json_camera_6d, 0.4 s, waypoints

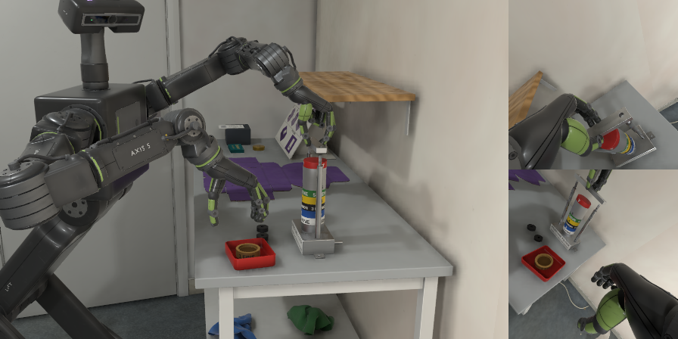R -38 95 1107, 1 96 27, 92 -11 37, 71, tips 15 4 124, 21 90 126, 4 90 125, -12 90 122, -27 90 109. L 153 -71 1342, 3 97 24, -99 6 -13, 18, tips 15 -27 125, 25 -59 126, 7 -61 125, -10 -43 56, -22 -42 51. Base. Camera 558, 0 -96 -27
{"right": {"position": [-0.038, 0.095, 1.107], "rotation": [-0.388, -0.245, 0.888, 0.922, -0.112, 0.372], "gripper": 0.071, "thumb": [0.015, 0.004, 0.124], "index": [0.021, 0.090, 0.126], "middle": [0.004, 0.090, 0.125], "ring": [-0.012, 0.090, 0.122], "little": [-0.027, 0.090, 0.109]}, "left": {"position": [0.153, -0.071, 1.342], "rotation": [0.137, 0.234, -0.963, -0.990, 0.060, -0.127], "gripper": 0.018, "thumb": [0.015, -0.027, 0.125], "index": [0.025, -0.059, 0.126], "middle": [0.007, -0.061, 0.125], "ring": [-0.010, -0.043, 0.056], "little": [-0.022, -0.042, 0.051]}, "base": [0.000, 0.000, 0.000]}

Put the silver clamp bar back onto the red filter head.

{"right": {"position": [-0.037, 0.095, 1.107], "rotation": [-0.388, -0.245, 0.888, 0.922, -0.111, 0.372], "gripper": 0.071, "thumb": [0.015, 0.004, 0.124], "index": [0.021, 0.090, 0.126], "middle": [0.004, 0.090, 0.125], "ring": [-0.012, 0.091, 0.122], "little": [-0.028, 0.092, 0.109]}, "left": {"position": [0.152, -0.065, 1.343], "rotation": [0.146, 0.240, -0.960, -0.989, 0.050, -0.138], "gripper": 0.004, "thumb": [0.018, -0.050, 0.118], "index": [0.022, -0.047, 0.121], "middle": [0.006, -0.050, 0.121], "ring": [-0.010, -0.043, 0.056], "little": [-0.022, -0.042, 0.051]}, "base": [0.000, 0.000, 0.000]}
